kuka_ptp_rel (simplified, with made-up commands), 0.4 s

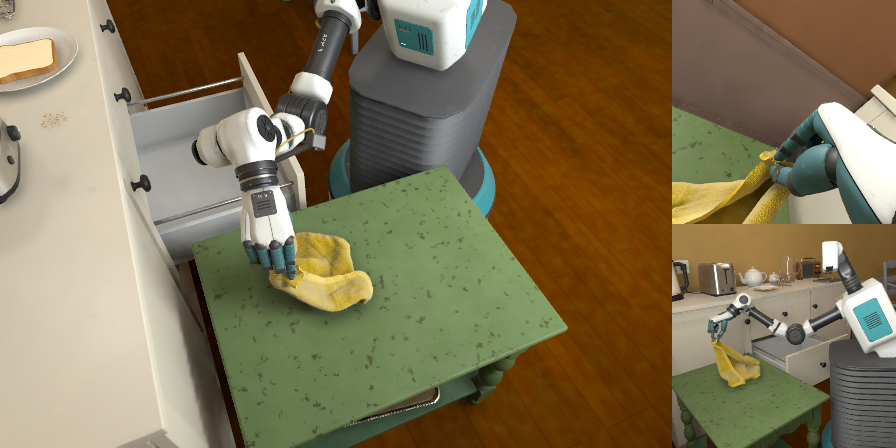R joints 84 -6 69 -150 78 151, 776 48 725, 21 27 -94, 72 60 34, 0, tips 14 35 125, 16 53 126, 7 44 68, -10 41 61, -21 40 55. Torso joints 20. Camera 1096 311 1383, -53 -29 -80, -48 88 0

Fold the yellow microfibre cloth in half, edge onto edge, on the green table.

PTP_REL {A1 1.20, A2 -0.34, A3 -13.92, A4 -0.18, A5 -13.25, A6 -4.60}
GRIP(0.2)
